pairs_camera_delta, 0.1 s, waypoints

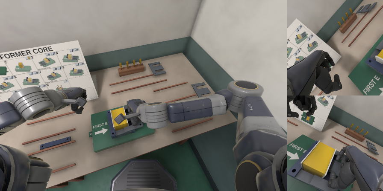R -60 98 571, -24 62 75, -32 -78 54, 24, tips 17 20 107, 17 72 109, 6 45 63, -10 42 56, -22 42 51. L -271 44 551, 0 57 82, 0 82 -57, 16, tips 17 -25 106, 17 -69 108, 7 -44 74, -10 -40 66, -22 -39 60. Base. Head 0 55. Camera 591, 0 -57 -82

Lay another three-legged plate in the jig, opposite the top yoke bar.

R: position x=-4 y=+1 z=-2 rotation rx=+0.1 ry=+0.0 rz=+0.2 grip=-15 thumb thumb_x=+1 thumb_y=+14 thumb_z=-5 index index_x=+2 index_y=-16 index_z=-7 middle middle_x=+0 middle_y=+0 middle_z=+0 ring ring_x=+0 ring_y=+0 ring_z=+0 little little_x=+1 little_y=+0 little_z=+1 | L: position x=+0 y=+0 z=+0 rotation rx=+0.1 ry=+0.3 rz=+0.2 grip=+1 thumb thumb_x=+0 thumb_y=+0 thumb_z=+0 index index_x=+0 index_y=+0 index_z=+0 middle middle_x=+0 middle_y=+0 middle_z=+0 ring ring_x=+0 ring_y=+0 ring_z=+0 little little_x=+1 little_y=+0 little_z=-2 | base forward=+0 left=+1 turn_left=+0.0 | head pan=+0.0 tilt=-0.2
